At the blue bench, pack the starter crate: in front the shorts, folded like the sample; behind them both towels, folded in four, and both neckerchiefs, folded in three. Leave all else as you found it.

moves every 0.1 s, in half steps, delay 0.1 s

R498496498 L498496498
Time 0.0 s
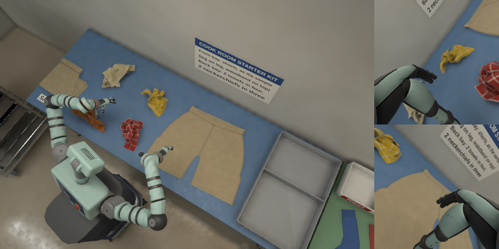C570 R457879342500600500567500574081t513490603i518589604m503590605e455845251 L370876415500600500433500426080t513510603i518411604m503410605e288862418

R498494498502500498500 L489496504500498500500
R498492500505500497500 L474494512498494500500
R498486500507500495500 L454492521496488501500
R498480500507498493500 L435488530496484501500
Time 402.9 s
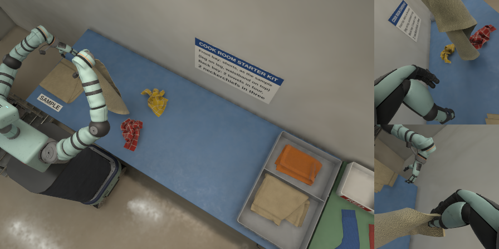C570 R377779435513597520451489586000t510534605i518539604m504544606e393782350 L319834478488599500401488501056t513495604i518426605m503426606e240825465

R497496495499474494500 L495504495500508502500
R496498497497474493500i496478487 L495504495502506502500
R496496497497474491500 L495504493502506502500
R498496498497476491500 L495504493500506502500
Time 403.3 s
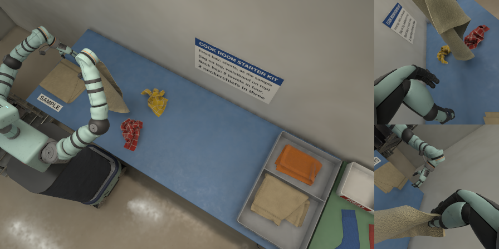C570 R377779435514597521434493575000t510534605i518539605m504544606e392782352 L318836478487599501401487506056t513495604i518426605m503426606e240826465

R498498498499476494500i496477486 L497502493500506502500
R496498497499474494500 L497502495500506502500
R496498497497474493500 L497502495500506502500
R498496498497476493500 L497502493500508502500
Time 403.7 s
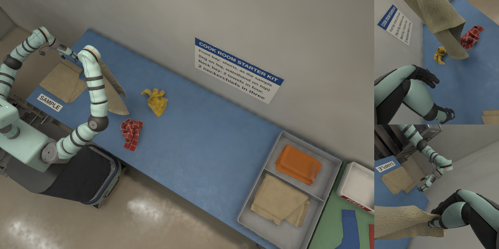C570 R377779435515596523419499559000t510534605i518539605m504544606e390783357 L317837477485599502402485511056t513495604i518426605m503426606e240826465

R496496497499476494500e489506529 L499502494500508502500
R497496495499474492500e490516537 L499502496502506502500
R497498495497474491500e487522546 L499502496502506502500
R496498497497480495500e485522546 L499502496
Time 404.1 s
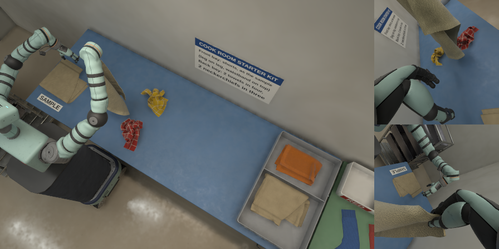C570 R377779434516596525410503544000t510534605i518539605m504544606e389784362 L317838476483599503403483516056t513495604i518426605m503426606e241827464

R498498500499486496500e486520538 L498500498500504500500
L498498498
hold
hold
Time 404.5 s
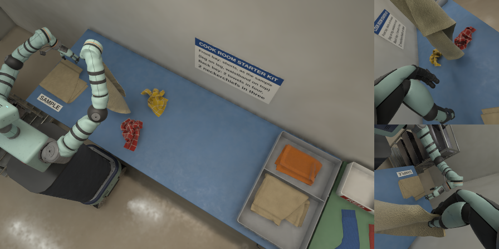C570 R377779435516596525407506536000t510534605i518539605m504544606e387788369 L318839476483599503403483518056t513495604i518426605m503426606e242827464

hold
hold
hold
hold
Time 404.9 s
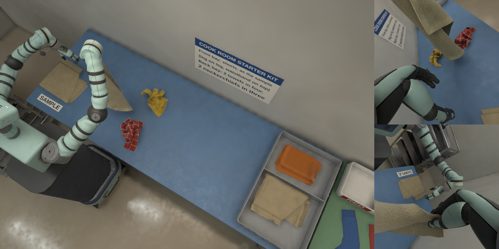C570 R377779435516596525407506536000t510534605i518539605m504544606e387787369 L318839476483599503403483518056t513495604i518426605m503426606e242827464

R496498497
hold
hold
hold
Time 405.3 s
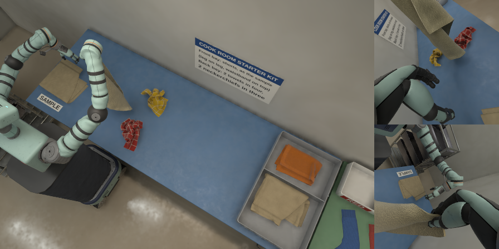C570 R377779435516596525407506536000t510534605i518539605m504544606e387788369 L318839476483599503403483518056t513495604i518426605m503426606e242827464

hold
hold
hold
hold
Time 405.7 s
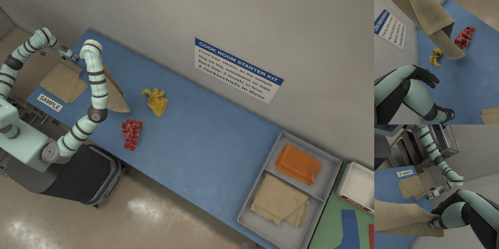C570 R377779435516596525407506536000t510534605i518539605m504544606e387788369 L318839476483599503403483518056t513495604i518426605m503426606e242827464

hold
hold
hold
hold
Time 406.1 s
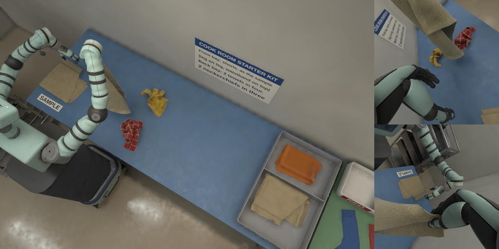C570 R377779435516596525407506536000t510534605i518539605m504544606e387788369 L318839476483599503403483518056t513495604i518426605m503426606e242827464

hold
hold
hold
hold
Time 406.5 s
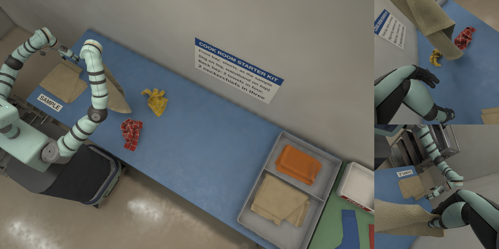C570 R377779435516596525407506536000t510534605i518539605m504544606e387788369 L318839476483599503403483518056t513495604i518426605m503426606e242827464

hold
hold
hold
hold
